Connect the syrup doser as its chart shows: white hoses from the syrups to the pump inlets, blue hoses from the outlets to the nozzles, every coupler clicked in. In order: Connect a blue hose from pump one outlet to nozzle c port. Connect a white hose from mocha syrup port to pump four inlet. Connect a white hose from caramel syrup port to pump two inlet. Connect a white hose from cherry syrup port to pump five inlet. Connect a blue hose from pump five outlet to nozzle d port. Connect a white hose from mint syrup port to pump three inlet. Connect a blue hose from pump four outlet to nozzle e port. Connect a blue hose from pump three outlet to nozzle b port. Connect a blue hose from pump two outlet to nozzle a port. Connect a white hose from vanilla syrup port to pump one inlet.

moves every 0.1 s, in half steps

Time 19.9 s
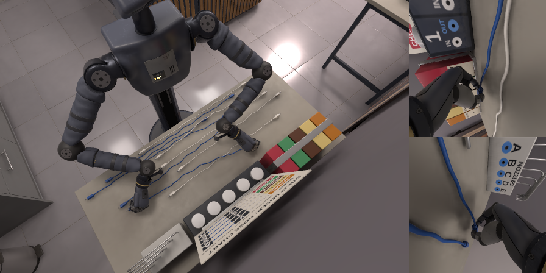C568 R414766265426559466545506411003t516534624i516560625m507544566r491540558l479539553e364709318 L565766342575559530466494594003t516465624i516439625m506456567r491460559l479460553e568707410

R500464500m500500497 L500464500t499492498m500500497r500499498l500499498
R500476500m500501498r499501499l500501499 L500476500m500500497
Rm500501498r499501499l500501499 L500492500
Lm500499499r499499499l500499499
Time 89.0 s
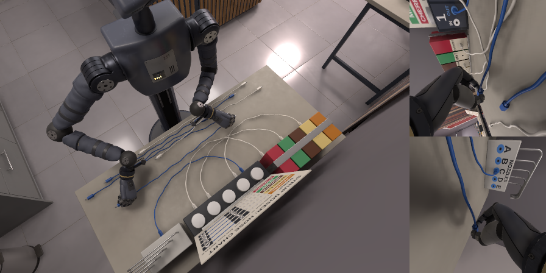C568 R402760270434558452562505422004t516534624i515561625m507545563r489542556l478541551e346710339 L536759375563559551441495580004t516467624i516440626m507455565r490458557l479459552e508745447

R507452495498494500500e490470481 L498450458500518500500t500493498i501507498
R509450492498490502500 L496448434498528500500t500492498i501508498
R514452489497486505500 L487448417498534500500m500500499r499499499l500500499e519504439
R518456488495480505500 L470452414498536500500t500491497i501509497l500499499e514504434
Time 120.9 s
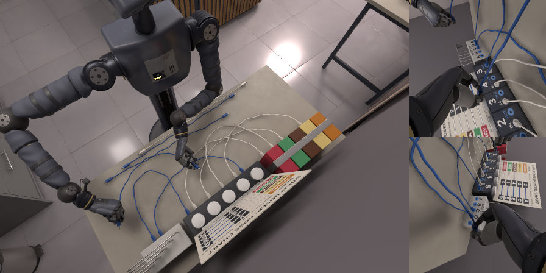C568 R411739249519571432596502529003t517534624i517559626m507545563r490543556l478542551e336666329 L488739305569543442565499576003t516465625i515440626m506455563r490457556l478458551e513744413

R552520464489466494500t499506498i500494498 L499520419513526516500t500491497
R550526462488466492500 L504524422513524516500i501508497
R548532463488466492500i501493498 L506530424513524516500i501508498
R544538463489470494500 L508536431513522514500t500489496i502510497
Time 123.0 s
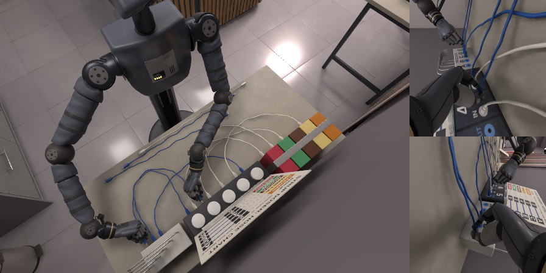C568 R432760231548564440578500562004t516534624i516560626m507545563r490543556l478542551e364695309 L492760275545564438581500559003t515465625i515439626m506455564r490457557l478458551e523732390

R508498490 L508498490r500501502
R510500488 L510498488i501505499m500501502r500501502l501501502
Lt500492498i501507498l501501501
L504500497i501509498m500499500r500500499
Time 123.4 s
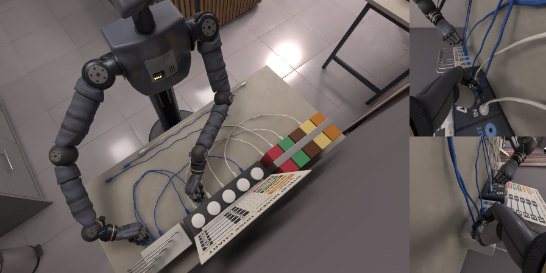C568 R433760229548564440578500562004t516534624i516560626m507545563r490543556l478542551e367696308 L493760273545564438581500558002t516465624i516438626m506456566r490458559l479460554e524731388

R502498498t499508498i501492498 Lt500490497i502511497m500499498r500499498l500499498
Rt499507498 Lt500488496i502513496
Lt500487496r500499498
Rt500511496i502489496r500500501 Lt499490497i501511497m500500499
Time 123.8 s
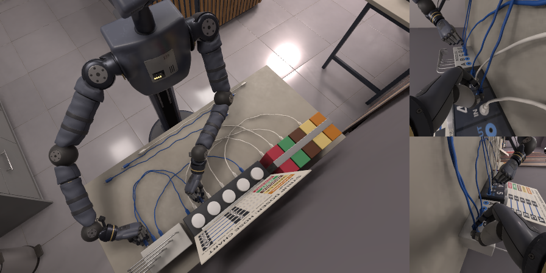C568 R433760229548564440578500562004t516534624i516560626m507545563r490543556l478542551e367696308 L493759273545564438581500558002t516464624i516439626m507455564r490457557l478459552e524731388

R504500491t500519493i503481492m500500501l501500501 L509502494t500484494i502517494
R507500484t502528488i505472487 L515502491t501476490i504524490
R510502480t502524490i505476490 L520502486t502472487i505528487
R510502480t502527487i505473487m500500499r500500499l500500499 L520504486t503470486i504531485
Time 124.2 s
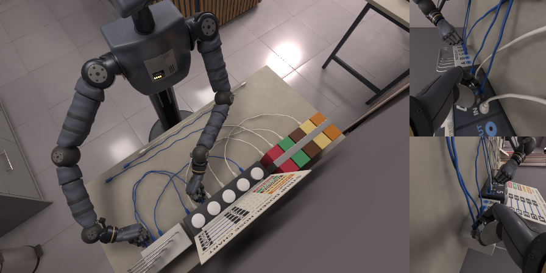C568 R434760228548564440578500563002t517535623i516559625m507545564r490543557l479542552e370696307 L495759272545564438581500558000t516463624i521440626m507455563r490457556l478459552e525730387

R512500477t502530485i506469484 L519502482t503468484i502534482l500500499
R512502475t502532484i507466482 L521504480t504466482i505536480
R512504477 Li506535481
Ri506465481 L518504488500498500500
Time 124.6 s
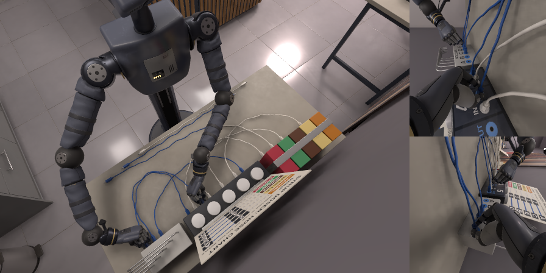C568 R435760226548564441578500563001t518537623i516559625m507545563r490543556l478542551e373697305 L495759271544564437582500558000t517463624i516440625m507455563r490457556l478459551e525729386

R509502484500502500500
hold
hold
R505500493500500500500t501524489i504472487 L509502494t502474488i505528487
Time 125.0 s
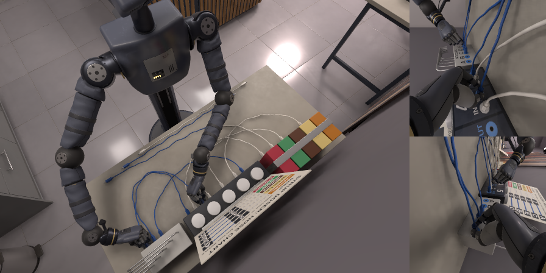C568 R435760227548565441578499563001t518536623i517559625m507545563r490543556l478542551e373697305 L495759271544564437581500558000t517462624i516440625m507455563r490457556l478459551e525729386

R500500500t500509497i501490497 L502500498500500500500t500491497i501510497
R500500500t500499500i500501500 L502500500t500501500i500499500
Rt500498500i500502500 Lt500501500i500498500
R500498502t500498500i500503500 L500496502t500503500i500497500
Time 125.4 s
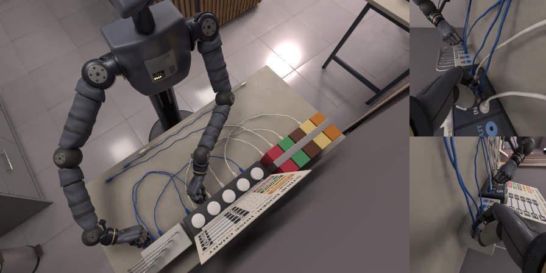C568 R435760227549565441577500563005t518534623i517561626m507545563r490543556l478542551e372696306 L495759271544564437581500558003t516464624i516437626m507455563r490457556l478459551e525729387

R495492507t500497500i500504500 L497492505t500504500i500497500
R488476514500502500500t498495501i499504500m500499505r500498504l500499504 L493476516t500507500i500496499m500500502r500501502l500500503
R483464519498506498500m500499506r500499504l500499503 L490464524t499506500i499497499m500501507r500502506l500501503
R486466523493516497500t498497501i499501500m500500506r500500505l501498506 L490464524500496498500i499500500m500502508r500502506l501502506
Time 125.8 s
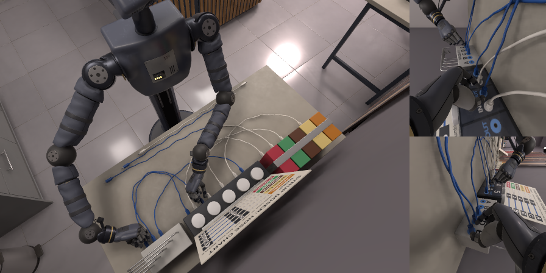C568 R433755229547564440579500562011t517529624i516566626m507544567r490541559l478541554e365693308 L494755274544564437581500558011t516471624i515433625m507456566r490459559l478459553e526730388

R490474522491528494500m500500502r500499505l501499503 L496474523497492496500m500502505r500500502l500501503
R490476522489532494500t499499500m500500502r500499505l500500503 L499478527495486497500m500501503r500501503l500500502
R487476527487534494500m500500502r500499503l500500502 L502478532495482495500m500500502r500501503l500500502
R484474534487534496500r500500502 L504474542495480493500m500498503
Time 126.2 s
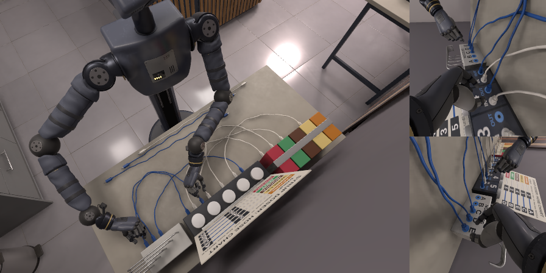C568 R430750234534557425591501542013t516527624i516566626m507544570r490541565l478540558e351688316 L494750280552561440576500565012t515472624i515433626m507458572r490460564l478460557e523733393

R479474539487534498500m499500502l501500501 L505474548495480493500m500499501r500500502
R477478539489530498500m499500502r500500501l501500501 L506478552495478493500m499499501l501500501
R478484537492528500500m500500502 L508482551497478493500
R476486537492530500500m500500502 L508484555497478493500l500500501
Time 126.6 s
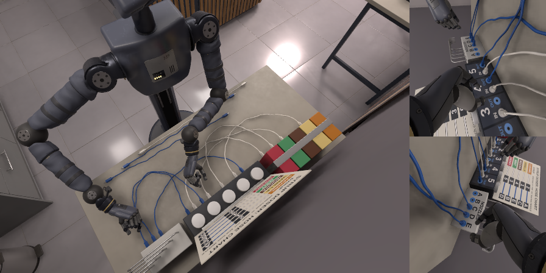C568 R424745242516551415598502520013t515527624i516566626m506544572r490540566l479539559e341682325 L496744291563556447565499576012t515472624i515434626m506457574r490460566l479460559e519738400

R470484544492532501500m500500502e470488536 L512486565496474491500
R463486552492536501500e474468525 L519488578496470489500
R462484556492536501500e482454514 L520488588496466489500e479518549
R460490560494536501500 L523492591498464490500
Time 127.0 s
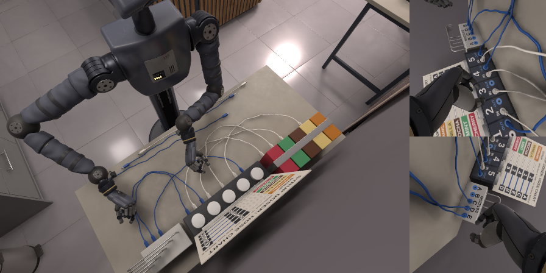C568 R416741252493546412600503494013t515527624i516566626m506544574r490540566l479539559e336676330 L500741308577550460547498588012t515472624i515434626m506457574r490460566l478460559e514743410

R458494561498536502500 L527496593500464490500
R456498561500536502500 L528498594500464492500
R455502561500536502500 L530500596501462494500
R455504561502534502500 L530504596501462496500
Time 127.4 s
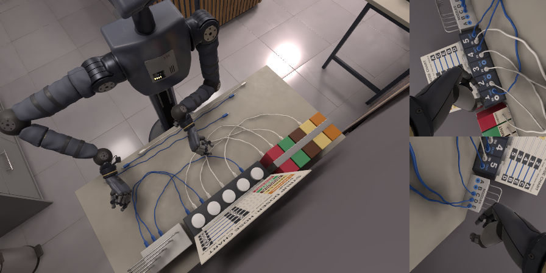C568 R406740265470545416595504469013t515527624i516566626m506544574r490540566l479539559e335667329 L507740329587546482521497598012t515472624i515434626m506457574r490460566l478460559e510746422

R454506559504534501500 L530508596504462497500
R454510557504532501500 L532510596504462499500e489504551
R455514555506532499500 L533512591502464502500e493502550
R459516552506532497500 L533516589501464504500e493498552
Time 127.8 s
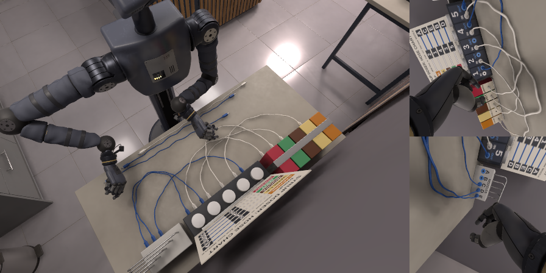C568 R396742278452548427585504448013t515527624i516566626m506544574r490540566l479539559e336666329 L514742350588546507494496600012t515472624i515434626m506457574r490460566l478460559e508747434

R462518548506530497500 L533518587501462504500
R465520543507530497500 L532520584501462506500
R470524536507528497500 L531522578500464508500
R474526533506528497500 L530526572500464508500
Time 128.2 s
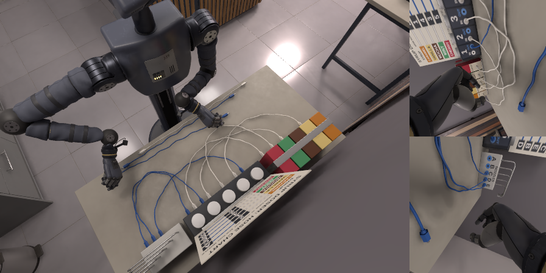C568 R388746288439553441572505431013t515527624i516566626m506544574r490540566l479539559e335671331 L521746369581551530468496595012t515472624i515434626m506457574r490460566l478460559e506745446

R470528538505526495500 L529528566498464509500
R469530540505524495500 L525530556496466509500
R472530536503522495500 L521530545496470509500e496494523
R478530526503518495500 L516530530497478507500
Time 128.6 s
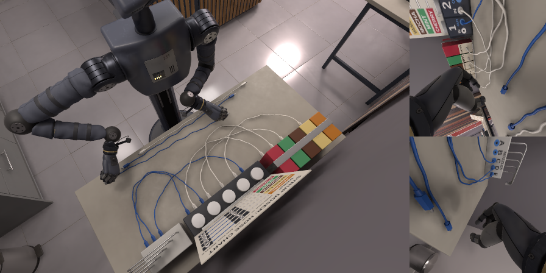C568 R382753297432558455558505419013t515527624i516566626m506544574r490540566l479539559e334677334 L526753382567557547446495584012t515472624i515434626m506457574r490460566l478460559e504744453

R487528517 L510530519498488502500
R494524509502504500500 L504524509498494500500
hold
hold
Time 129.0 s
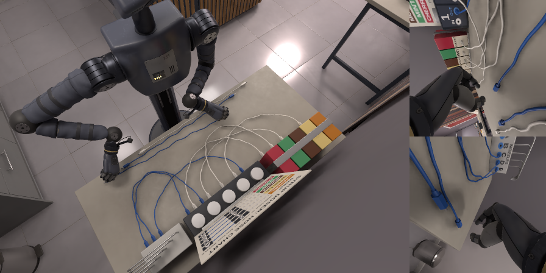C568 R380758300431559459554505416013t515527624i516566626m506544574r490540566l479539559e333681337 L527758385563559550441496580012t515472624i515434626m506457574r490460566l478460559e504743456

L500500500
hold
R500504500 L500502500502502500500
R500510500 L500510502502506502500e496496513
R500524500 L500524502500510502500e487492527
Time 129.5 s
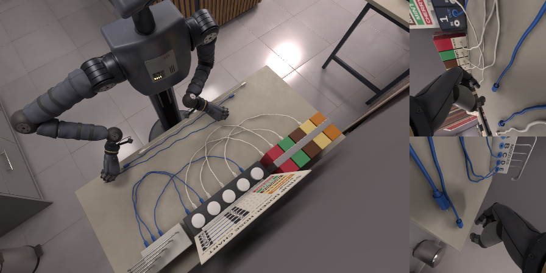C568 R380759299431559458554505416013t515527624i516566626m506544574r490540566l479539559e333682337 L527759385564559549443494582012t515472624i515434626m506457574r490460566l478460559e504743457

R502544500500502500500 L501544504500508500500e487490529
R500554502 L499554504500506500500
R500546502 L498546502
R500532500 L500532500
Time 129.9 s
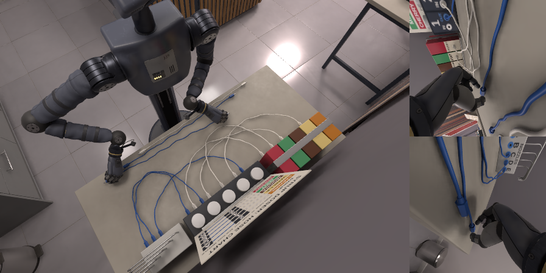C568 R380769300430559459554505416013t515527624i516566626m506544574r490540566l479539559e334692342 L527769386566559546446494584012t515472624i515434626m506457574r490460566l478460559e502741461

R500520500 L502522500
R500512500 L502512502
L500508502
Ri500501500
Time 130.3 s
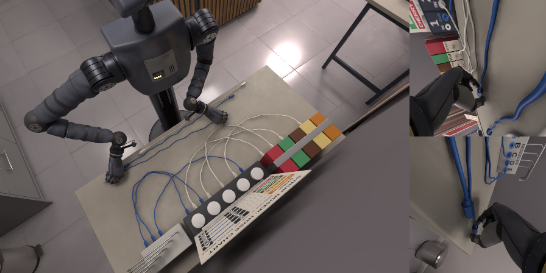C568 R380771300430559459554504416013t515527624i515566625m506544574r490540566l479539559e334694343 L527771386567559546446496584012t515472624i515434625m506457574r490460566l478460559e502741461

hold
hold
Rt500505500i501496500 L500506502t500497500i501505500
L500504502
R500502500t500505500i501495500 Lt500497501i501506500
